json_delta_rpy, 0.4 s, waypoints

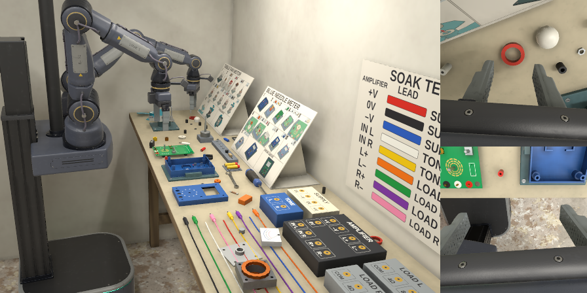R 321 -300 168, 0 0 -100, 0 -100 0, 110. L 640 269 67, 0 0 -100, -50 -87 0, 47. Base. Camera -88 -1841 646, 36 87 -34, 93 -38 3

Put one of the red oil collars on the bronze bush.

{"right": {"position": {"x": 0.1, "y": 0.1, "z": 0.0}}, "left": {"position": {"x": 0.4, "y": 1.5, "z": -52.6}, "rotation": {"roll": 0.0, "pitch": 0.1, "yaw": -9.9}}}
